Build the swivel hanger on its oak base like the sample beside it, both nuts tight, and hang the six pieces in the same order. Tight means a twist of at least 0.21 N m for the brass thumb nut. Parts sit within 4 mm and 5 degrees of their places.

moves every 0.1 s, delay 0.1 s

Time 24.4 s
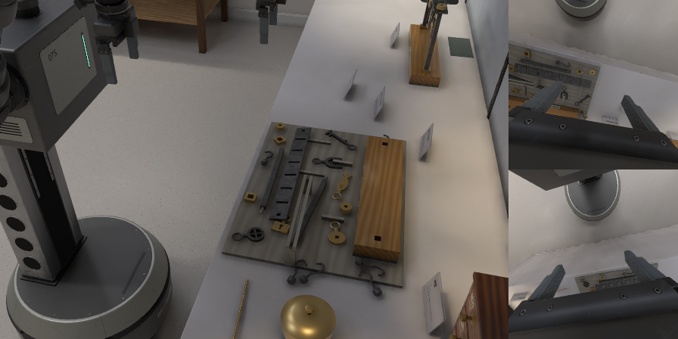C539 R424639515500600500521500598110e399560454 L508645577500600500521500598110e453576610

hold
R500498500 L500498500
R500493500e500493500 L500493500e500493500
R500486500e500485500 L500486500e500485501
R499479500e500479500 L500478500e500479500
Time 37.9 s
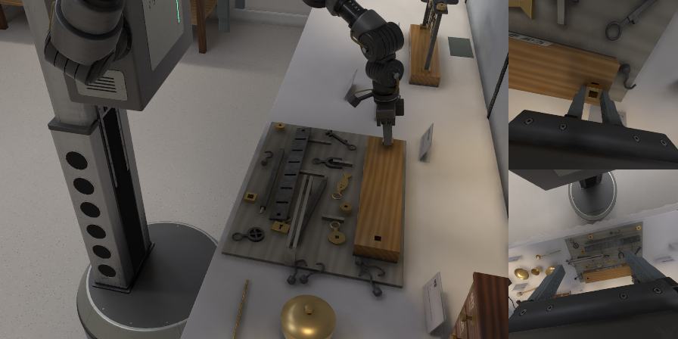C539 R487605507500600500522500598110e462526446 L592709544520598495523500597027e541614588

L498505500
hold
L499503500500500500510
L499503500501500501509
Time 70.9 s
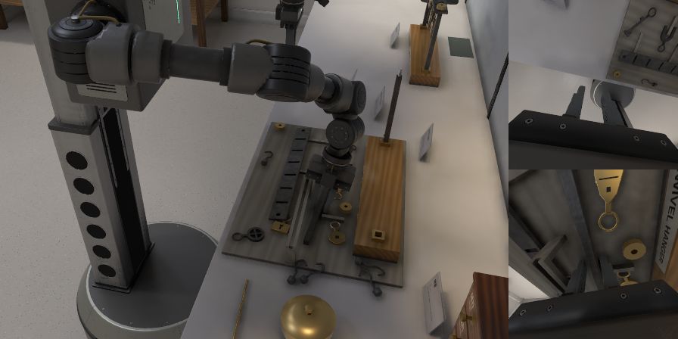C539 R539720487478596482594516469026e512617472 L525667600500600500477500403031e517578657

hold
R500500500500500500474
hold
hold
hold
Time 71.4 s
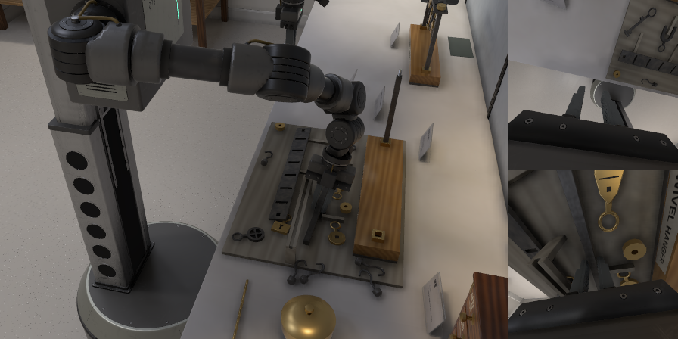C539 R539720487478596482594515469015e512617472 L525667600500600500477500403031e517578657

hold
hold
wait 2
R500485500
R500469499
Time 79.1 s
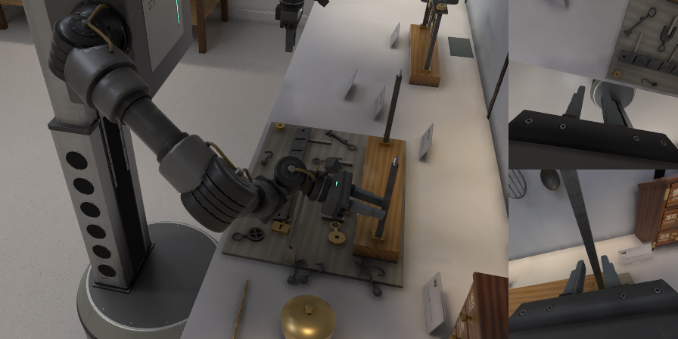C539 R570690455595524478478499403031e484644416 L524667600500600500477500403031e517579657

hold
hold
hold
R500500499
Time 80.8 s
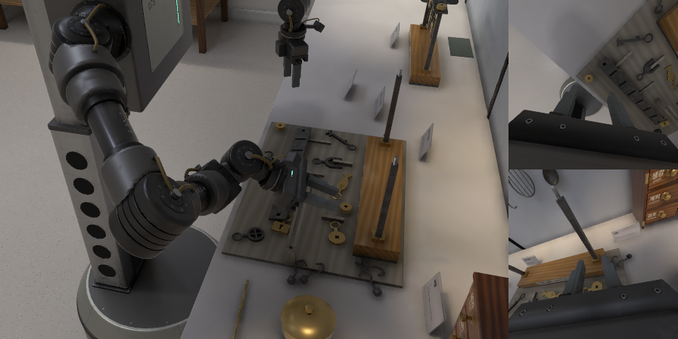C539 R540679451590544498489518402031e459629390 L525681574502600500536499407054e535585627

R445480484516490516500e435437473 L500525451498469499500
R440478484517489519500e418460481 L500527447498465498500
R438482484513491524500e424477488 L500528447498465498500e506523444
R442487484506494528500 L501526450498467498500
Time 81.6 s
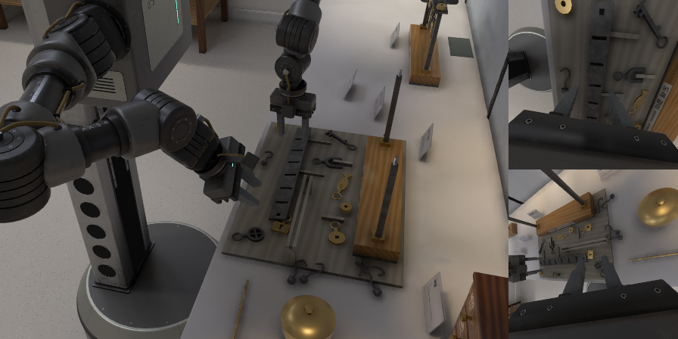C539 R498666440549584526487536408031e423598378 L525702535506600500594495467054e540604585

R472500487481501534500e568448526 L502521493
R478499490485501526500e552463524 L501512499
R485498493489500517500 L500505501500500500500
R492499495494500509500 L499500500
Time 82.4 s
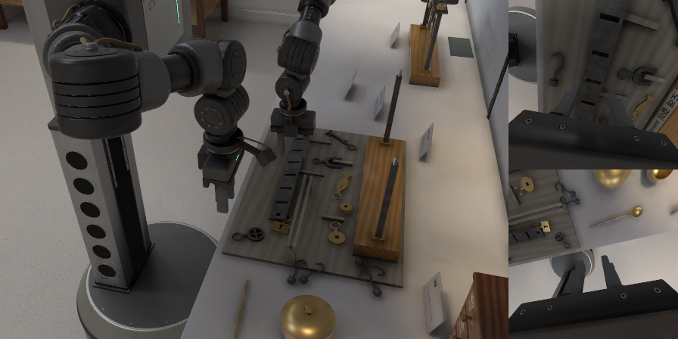C539 R485667434500600500477500403031e451577389 L526711530506600499597494477054e539611580

hold
hold
L500500501
R500500501
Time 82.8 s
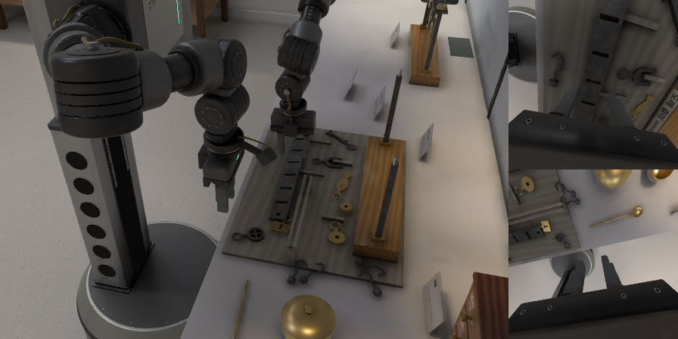C539 R485667435500600500477500403031e452577389 L526711531506600499597494477054e539611581

R500500501
hold
hold
L500507500
L500515500500500499500
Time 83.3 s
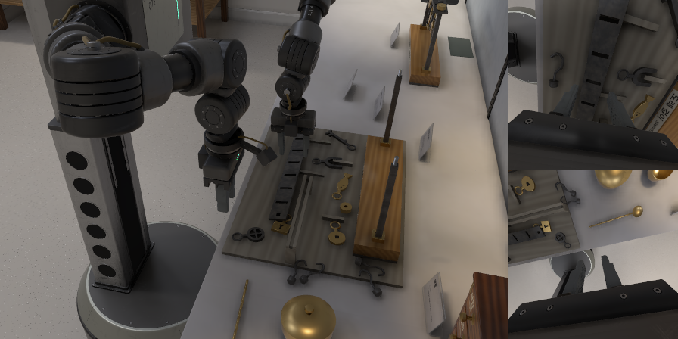C539 R485667435500600500477500403031e452577389 L526711531506600499597494477054e539611581

L500520500
L501519500499500499500
L501515500
L501510501
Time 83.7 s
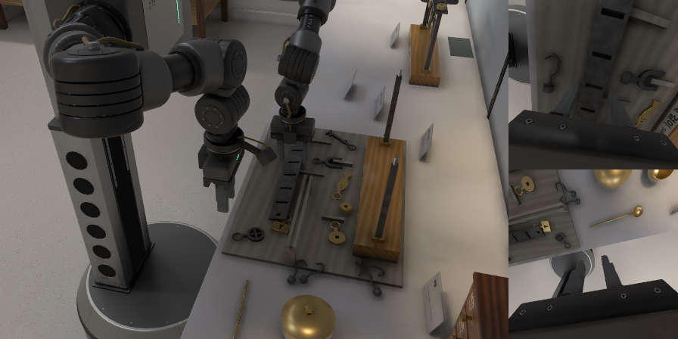C539 R485667435500600500477500403031e452577389 L526717531507600499597493477054e539617580

L500505500
L500502500
hold
L500500500500500500460
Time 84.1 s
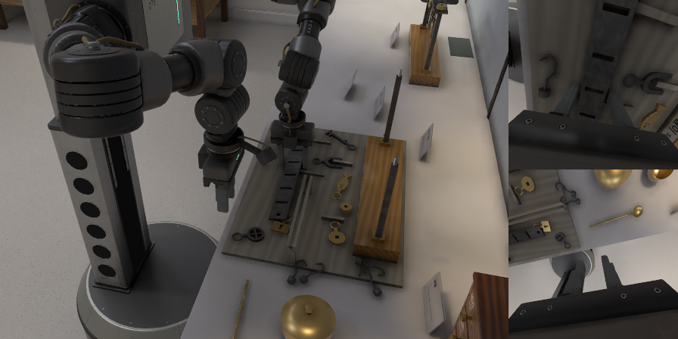C539 R485667435500600500477500403031e452577389 L526720531507600498597492477054e539619580

L500500500500500500460
L500500500500500500460
L500500500500500500460
L500500500500500500490
L500500500500500500490
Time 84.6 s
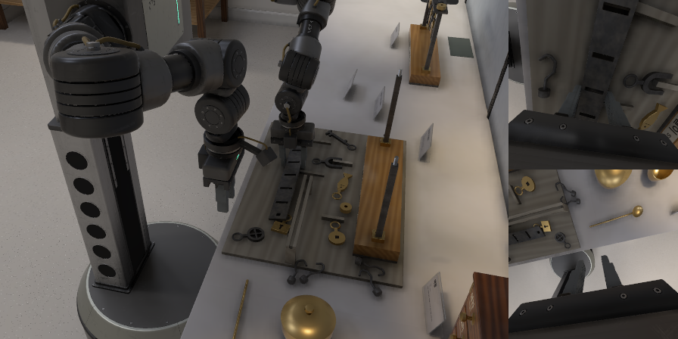C539 R485667435500600500477500403031e452577389 L526720531507600498597492477044e539619580

L500500500500500500490
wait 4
L493501502501504502500e500497498
L488502503501507504500
L485503504501509505500
L488502503501507504500
L493500502
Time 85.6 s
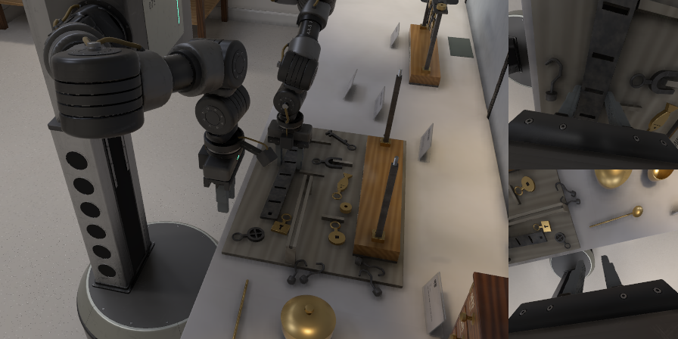C539 R486667435500600500477500403031e452577389 L523721532503600499595497470044e539619580

hold
L497499501
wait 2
L498499501500500500510
L498499501500500500508
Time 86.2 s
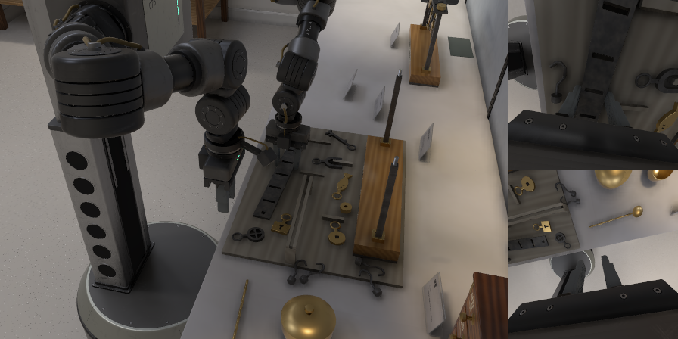C539 R486667435500600500477500403031e452577389 L521722532501600500594499467044e539619580

hold
hold
hold
hold
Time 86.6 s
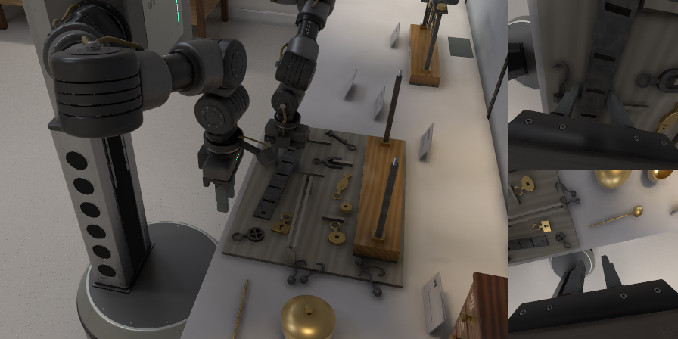C539 R485667435500600500477500403031e452577389 L521721532501600500594499467052e539619580

hold
hold
L500488500
L500476500498500501500
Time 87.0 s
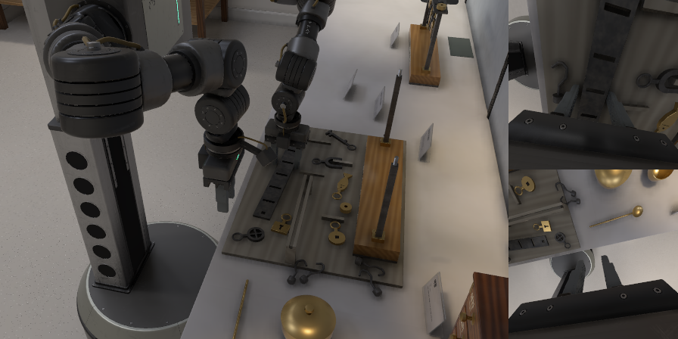C539 R485667435500600500477500403031e452577389 L521721532501600500594499467052e539619580

L500467498492501504500
L500467497485500506503
L499477497482500507500
L499491496484500507500
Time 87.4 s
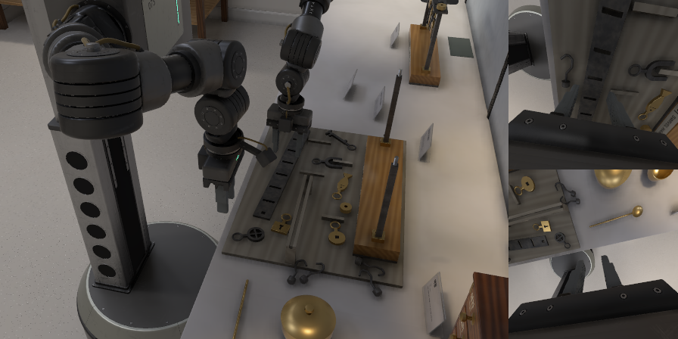C539 R485667435500600500477500403031e452577389 L521709531496599486594499467055e541613589

L499506495490500504500e499513522
L499512494495500502500e499511507
L499511496
L499505498
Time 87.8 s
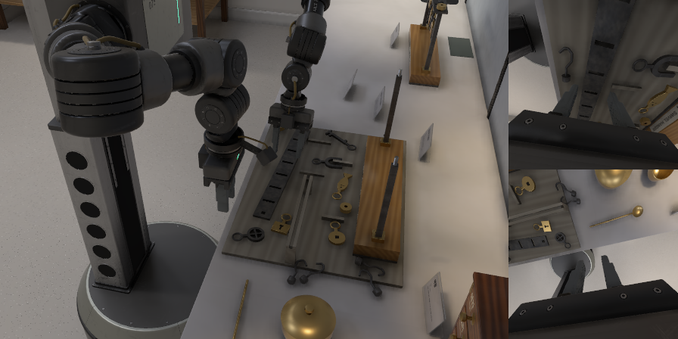C539 R486667435500600500477500403031e452577389 L520711529491596474594500467055e541616601

hold
hold
hold
hold
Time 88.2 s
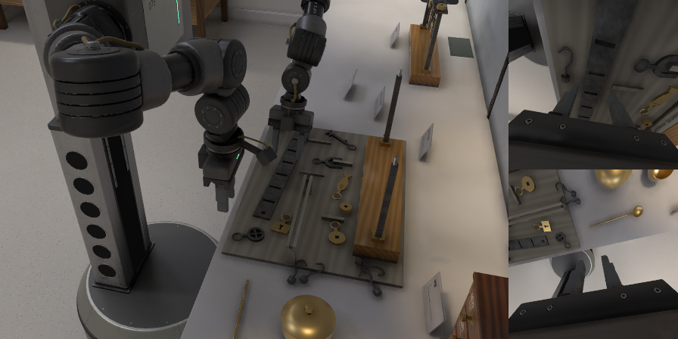C539 R485667435500600500477500403031e452577389 L520711529491596474594500467055e541617600

L499508498
L499515496500499500500
L498519495
L499518495
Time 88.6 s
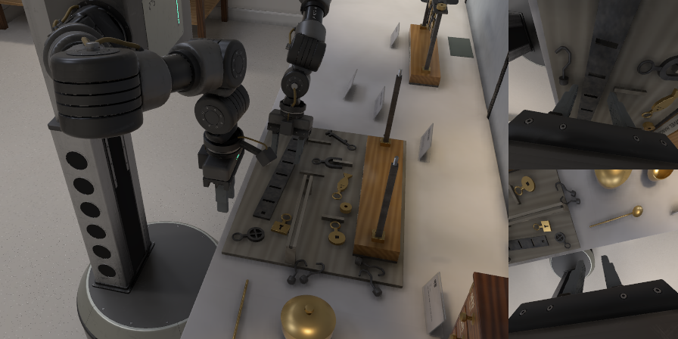C539 R485667435500600500477500403031e452577389 L520715528491596474595500468055e541620600

L498515496
L499510497
hold
L500501500
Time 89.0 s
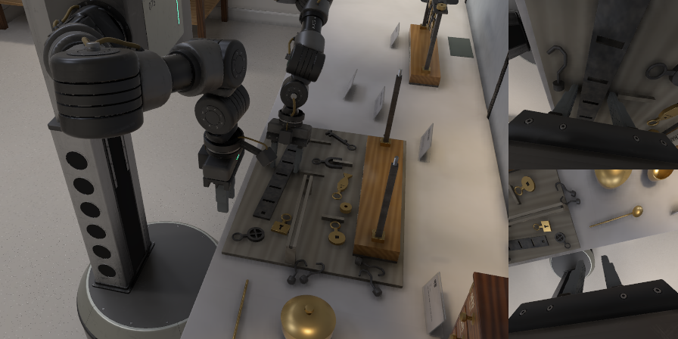C539 R485667435500600500477500403031e452577389 L519721527491596474595500468055e540625597

hold
L500500500500500500460
L500500500500500500460
L500500500500500500460
L500500500500500500460
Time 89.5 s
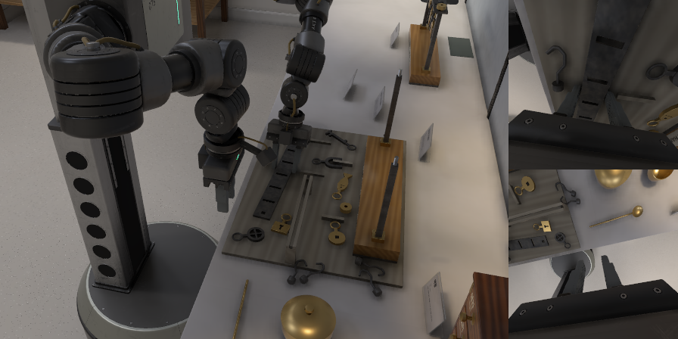C539 R485667435500600500477500403031e452577389 L519721526491596474595500468044e540625597

L500500500500500500490
L500500500500500500490
L500500500500500500490
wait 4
L500486500
L502471499
L510453493e505463498
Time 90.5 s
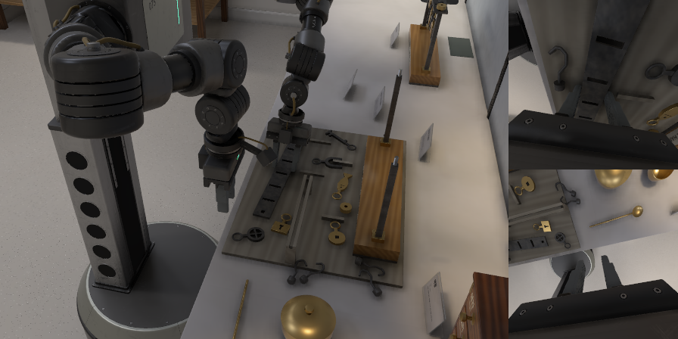C539 R486667435500600500477500403031e452577389 L519718527491596474595501468044e540624598

L517441490500499500500e505454496
L525437485499498500500e503453495
Re501498500 L529440483499498500500e500457494
L534442481499498499500e498459491
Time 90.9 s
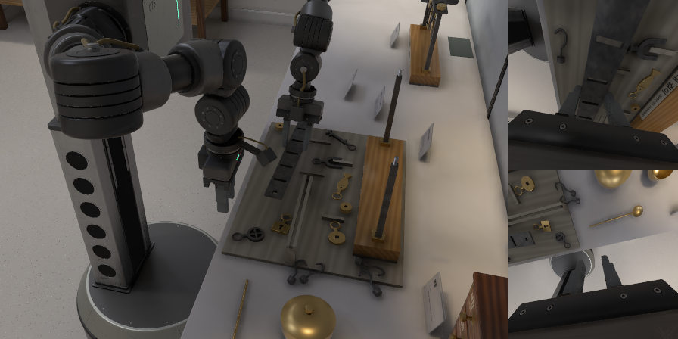C539 R486666435500600500477500403031e452578389 L527697522491596475595501470044e542609597

L535447482500498499500e497465489
L538448481499498500500e495465486
L541451481499497500500e494466485
L544454481e493471480
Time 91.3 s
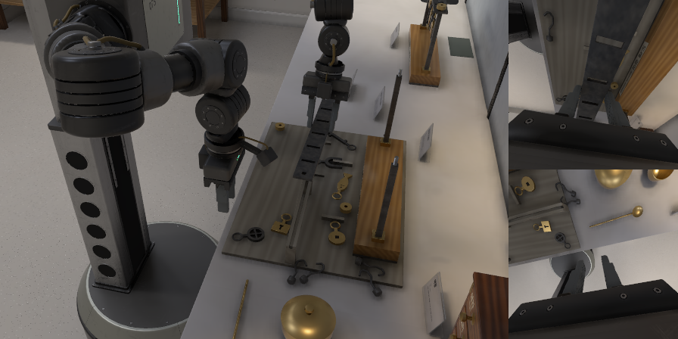C539 R486667435500600500477500403031e452577389 L542677515491596474596501472044e540594592

L546457481499498499500e492475474
L547459481499498499500e490478468
L548460482e487480460
L549460482500497500500e481482449
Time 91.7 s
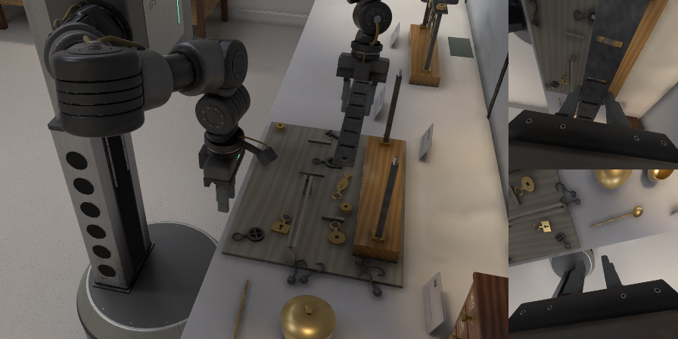C539 R486667435500600500477500403031e452577389 L560660507492596474597501474044e537583582

L547463483e475486440
L540471486500497499500e475498441
L530480489e480509452
L517493494500499498500e491513473
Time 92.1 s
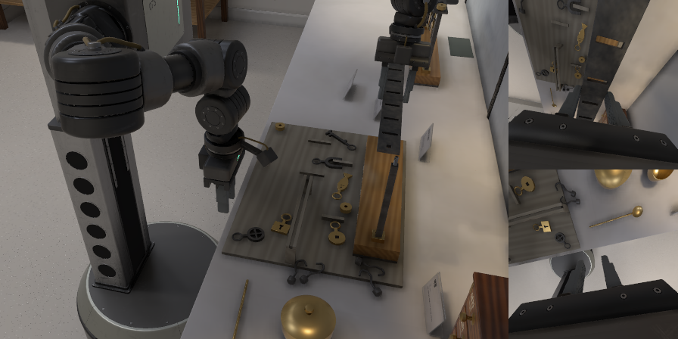C539 R486667435500600500477500403031e452577389 L577648500492596473597501477044e528579560

L508504499e497511489
L502506502e502506499
Le501501501
hold
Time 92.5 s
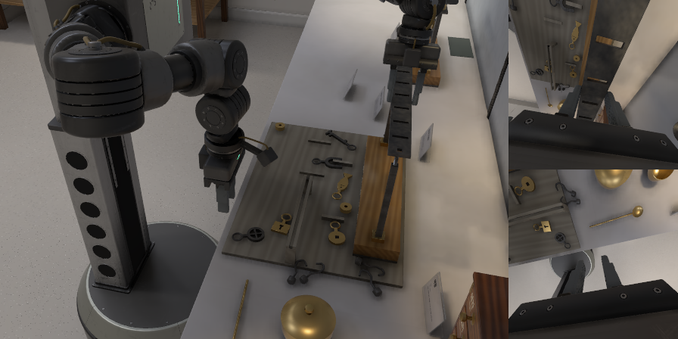C539 R486667435500600500477500403031e452577389 L581650499493596473597500477044e526584553

hold
hold
hold
hold
hold
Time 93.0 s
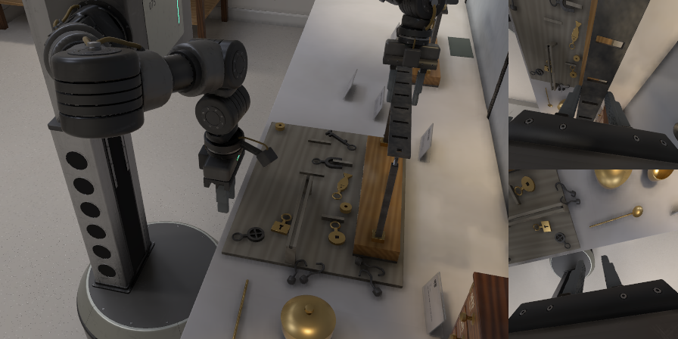C539 R486667435500600500477500403031e452577389 L581650499494596473597500477044e526584553

hold
L498496500
hold
hold
hold
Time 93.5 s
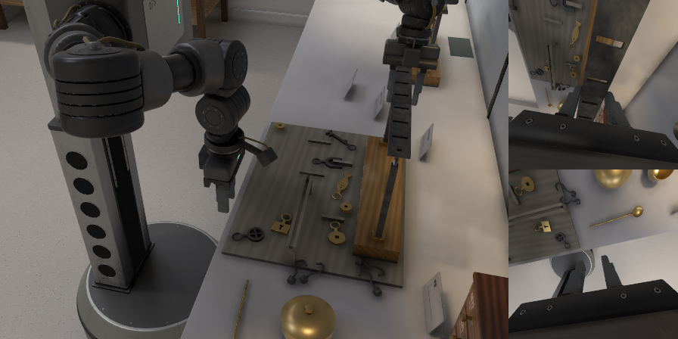C539 R486667435500600500477500403031e452577389 L580649499494596473597500477044e526583553

L498500501
L497504502
L497506502
L498506502
L499506501
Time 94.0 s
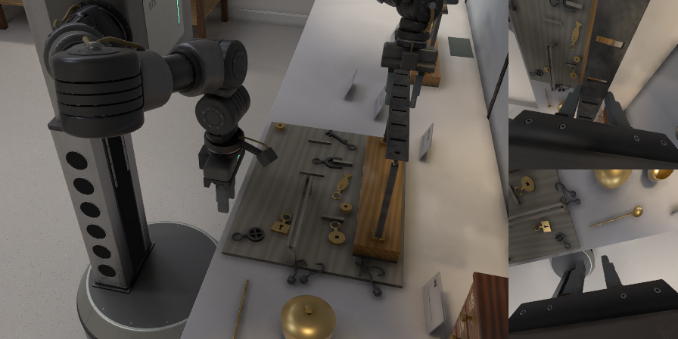C539 R486667435500600500477500403031e452577389 L580652499494596473597500477044e527584554

L499507500
L499506500
L498505500
L499502501
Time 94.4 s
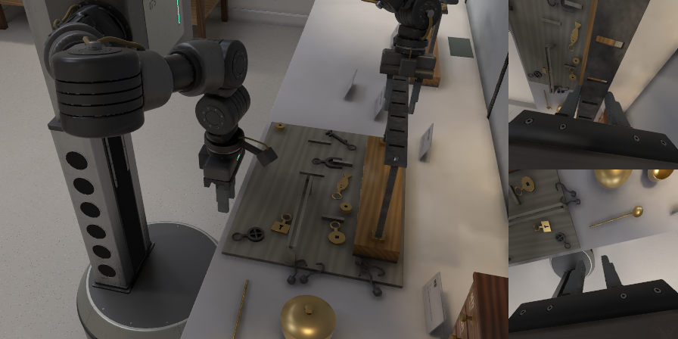C539 R486667435500600500477500403031e452577389 L580656499493596473597500477044e528586554

hold
hold
hold
L499500500500500499512
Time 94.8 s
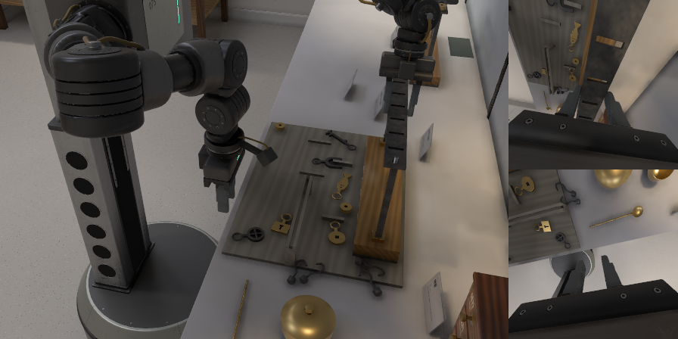C539 R486667435500600500477500403031e452577389 L580657499494596473597500477044e528587555

hold
L499500501500500500500
hold
hold
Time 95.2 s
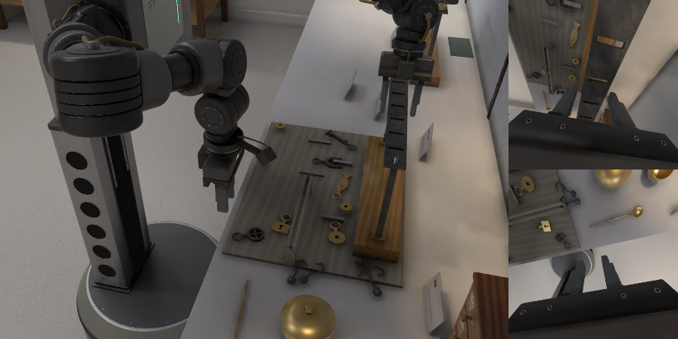C539 R485667435500600500477500403031e452577389 L579657499494596473597499477056e528586555

hold
hold
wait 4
L500500500
hold
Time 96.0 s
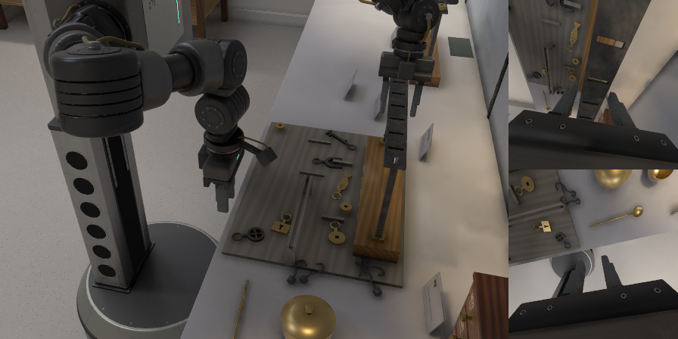C539 R485667435500600500477500403031e452577389 L580657499494596473597500477056e528587555

L500500500
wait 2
L500487505
L499476511501498500500
L491475522502493502500
L480485532503488503484
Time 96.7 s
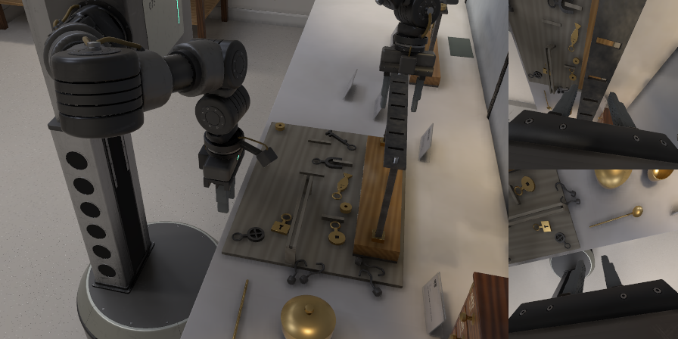C539 R486667435500600500477500403031e452577389 L580653501494596473598500478056e528583557

L470499541505483504500e520485569
L465509546506479504500e517491573
L460516548506476504500e513498569
L458519549506475504500e509503562
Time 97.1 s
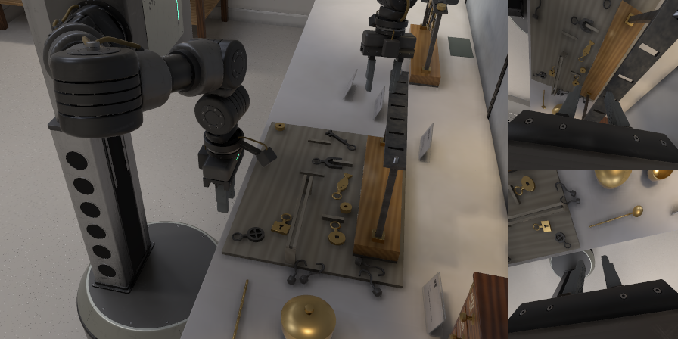C539 R486667435500600500477500403031e452577389 L570651516495597478600505500040e535577580

L457523548506475504500e504503553
L458527547506476504500e501504545
L460532546506477504500
L462536545505478504500
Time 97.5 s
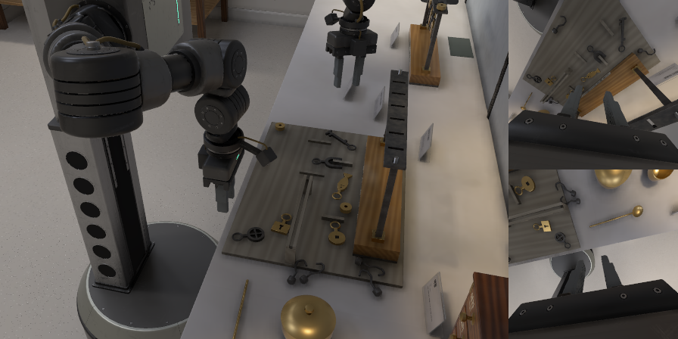C539 R485667435500600500477500403031e452577389 L553660535498599485594507534040e537578603

L464541542505479503500
L466544540505479502500
L467545539505480501500
L468544538505481501500e501528520
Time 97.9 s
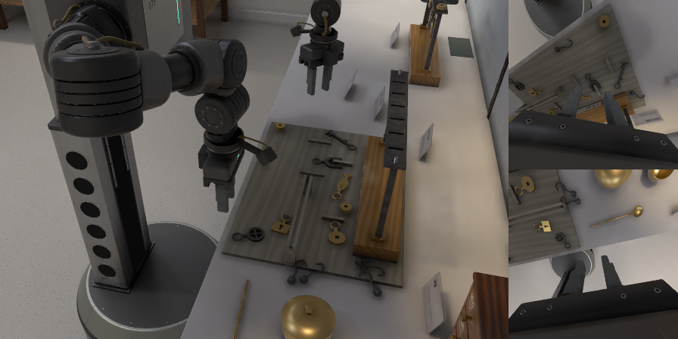C539 R485667435500600500477500403031e452577389 L539675552499600491579507560040e538588616

L467545537504481501500e500528518
L468545537504481501500
L470545535504482500500
L474545531504485500500
